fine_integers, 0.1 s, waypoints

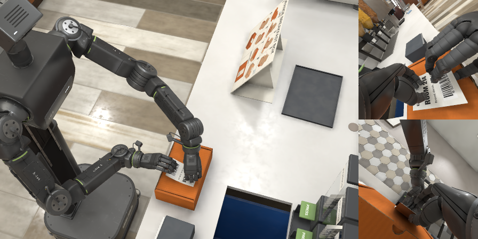R 530 -10 1004, 86 5 -51, 52 -1 86, 27, tips 12 19 105, 18 59 106, 3 58 105, -11 59 102, -23 61 92. L 595 -10 983, -3 8 -100, -34 94 9, 18, tips 13 -24 105, 18 -55 105, 3 -55 105, -11 -55 102, -23 -57 92. Base. Camera 815 -641 2323, -20 53 -83, 95 32 -3
53000,-953,100372,15977,16196,9554,2653,1247,1935,10457,1804,5859,10579,323,5837,10536,-1084,5909,10172,-2302,6055,9193,59531,-1021,98325,5361,-30791,-1329,1819,1291,-2391,10470,1753,-5482,10512,344,-5458,10515,-1090,-5452,10246,-2263,-5675,9200,0,0,0

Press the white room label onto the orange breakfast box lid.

53010,-971,100352,15929,16166,9566,2676,1218,1993,10511,1801,5866,10577,325,5945,10550,-1088,5915,10169,-2388,6082,9149,59523,-991,98119,5368,-30762,-1373,1885,1304,-2394,10472,1761,-5557,10608,344,-5463,10610,-1092,-5525,10247,-2267,-5660,9199,-1,-40,7
